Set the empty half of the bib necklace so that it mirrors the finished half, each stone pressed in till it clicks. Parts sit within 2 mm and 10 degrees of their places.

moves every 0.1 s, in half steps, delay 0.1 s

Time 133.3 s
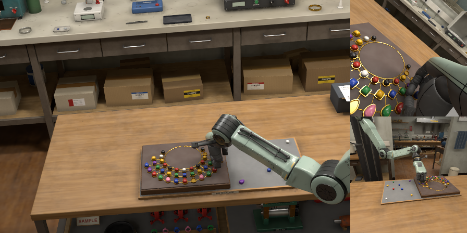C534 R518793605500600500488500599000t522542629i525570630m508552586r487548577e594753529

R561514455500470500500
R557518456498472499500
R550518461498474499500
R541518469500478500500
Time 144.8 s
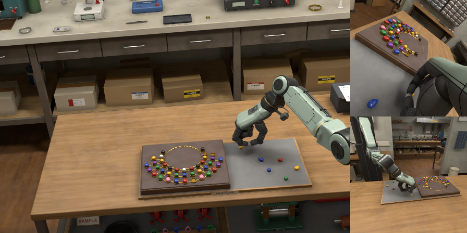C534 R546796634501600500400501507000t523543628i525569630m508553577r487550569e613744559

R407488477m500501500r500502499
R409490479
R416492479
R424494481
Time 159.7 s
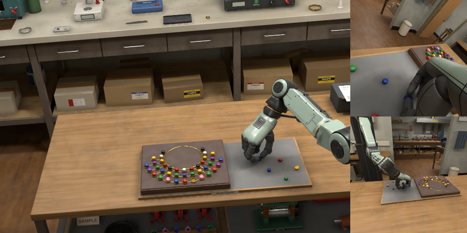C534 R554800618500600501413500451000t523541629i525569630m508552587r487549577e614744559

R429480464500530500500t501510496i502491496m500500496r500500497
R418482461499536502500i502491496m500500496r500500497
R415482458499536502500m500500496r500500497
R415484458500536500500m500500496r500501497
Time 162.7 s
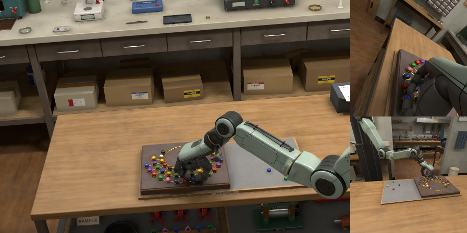C534 R497795590500600500406500534004t523540629i525572631m508553578r486550569e595751533

R500494500
R500488500t499503500i499498500m500499509r501499509
R500488500t499506500i500495500
R502494501t500505500i501495500m500500508
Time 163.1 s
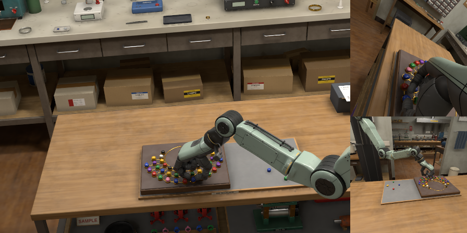C534 R497794590500600500406500534004t523540629i524573631m508553582r486549572e595751533

R502498504t500504500i501494500
Rt501503500i501494500
R499504502t500503500i500495500
R500506500t500504500
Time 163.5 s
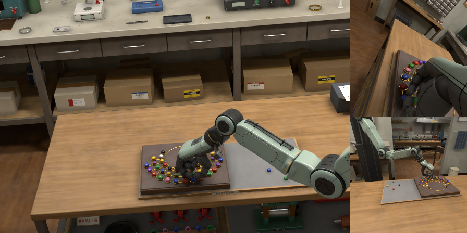C534 R497793590500600500406500534000t522546629i525566631m508552590r487549580e594751533

R501510498t500501499i500499499
R501514498t501502498i501496498m500500499r500500499
R503518500t501503498i501495498m500500497r500500497
R504522498t501507497i501492497m500499496r500500496
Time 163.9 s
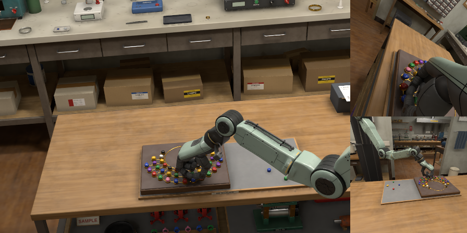C534 R497794590500600500406500534000t522547628i525564630m508552590r487549580e595751533

R504528498t501509496i502491496m500500496
R504532498m500500496r500500497
Rm500500496r500500497
Ri499492497m500500496r500500497
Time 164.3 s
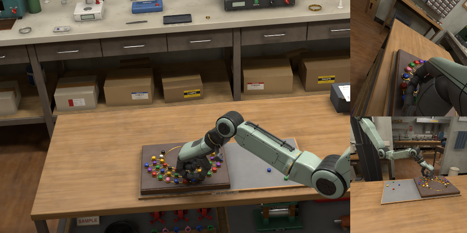C534 R497795590499600501406499534000t523548627i528562629m508552585r487549575e595751533

R504530495m500500496r500500497
Rm500500496r500501497
R504524498i501493498m500500496r500501497
R506502499r500501497
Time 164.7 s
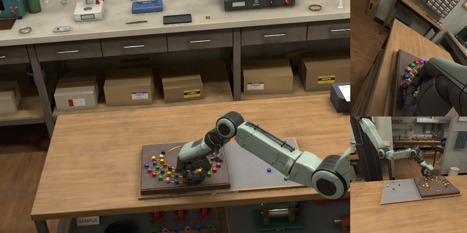C534 R497795590499600501406499534000t522548627i526561628m508552580r487549571e595751533

R507474498t501507498i501494498m500501498
R508450499t501499500i500502500m500500502r500500501
R513438497t500486502i497518502m500500508r500499507
R521438497t500477503i497526502m500499507r500499510
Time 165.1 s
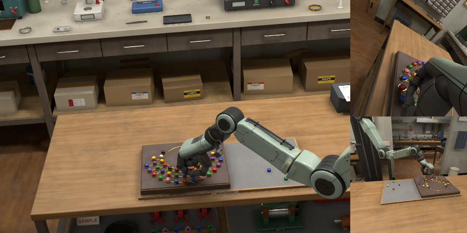C534 R498789590500600500406500534000t522548628i525562630m508553577r487550569e595751533

R525440498t500478503i497524502r500498508
R534444497t500485502i498515500m500500506r500500505
R544448497t500493500i499506500
R552452497
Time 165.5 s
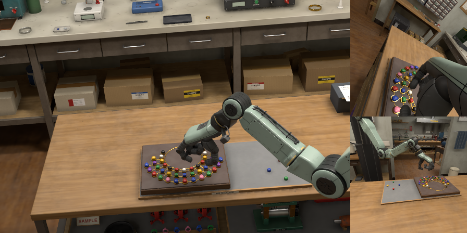C534 R504776589500600501406500534027t522524631i522589632m508552585r487548579e596752534

R554458495
R555466496
R554474495
R551480495
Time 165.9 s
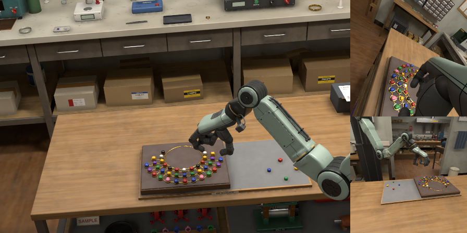C534 R515766588499600501406499534031t522521631i521591632m508552589r487549580e601754533

R544484497
R534490497
R523494498
R511498499
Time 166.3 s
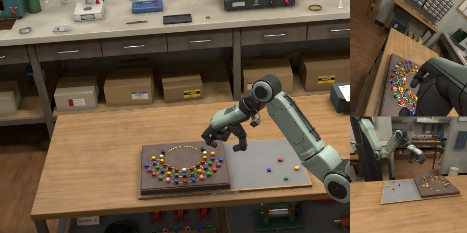C534 R525763587500600500406500534031t522521631i521591632m508552589r487549580e605756533

hold
R500500500
hold
hold
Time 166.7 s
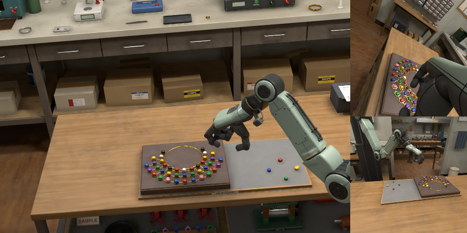C534 R526762587500600500406500534031t522521631i521591632m508552589r487549580e605756533

hold
hold
hold
hold
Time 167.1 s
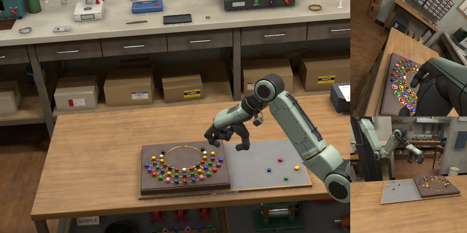C534 R526762587500600500406500534031t522521631i521591632m508552589r487549580e605756533

hold
